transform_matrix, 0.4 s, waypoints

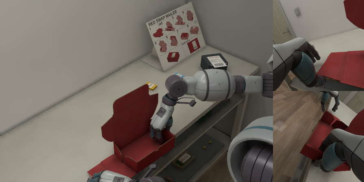R 635 -71 22, -1 -13 -99, 8 99 -13, 3, tips 20 42 153, 28 65 153, 6 67 153. L 619 299 17, 51 3 -86, -72 -53 -45, 60, tips 21 -18 153, 30 -98 155, 6 -98 155. Base. Camera -90 835 1154, 56 -57 -60, -71 -70 0
right matrix: -0.997 0.078 -0.013 0.635 0.079 0.989 -0.128 -0.071 0.003 -0.129 -0.992 0.022; gripper: 0.003; thumb: 0.020 0.042 0.153; index: 0.028 0.065 0.153; middle: 0.006 0.067 0.153
left matrix: 0.470 -0.722 0.508 0.619 -0.849 -0.528 0.034 0.299 0.244 -0.447 -0.861 0.017; gripper: 0.060; thumb: 0.021 -0.018 0.153; index: 0.030 -0.098 0.155; middle: 0.006 -0.098 0.155
base: 0.000 0.000 0.000

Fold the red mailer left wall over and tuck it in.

right matrix: -0.997 0.079 -0.012 0.635 0.080 0.987 -0.140 -0.076 0.001 -0.140 -0.990 0.009; gripper: 0.000; thumb: 0.025 0.071 0.142; index: 0.029 0.051 0.147; middle: 0.006 0.060 0.150
left matrix: 0.435 -0.757 0.488 0.633 -0.846 -0.529 -0.067 0.286 0.309 -0.384 -0.870 0.062; thumb: 0.022 -0.018 0.153
